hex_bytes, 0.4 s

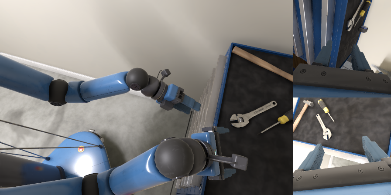R 185 559 101, 68 71 19, 6 20 -98, 94. L 128 672 271, 84 47 -28, 45 -88 -15, 48. Camera 1700, -5 90 43, 100 5 0

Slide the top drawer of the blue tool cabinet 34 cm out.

8008008008008008000008046608E48008008007E4
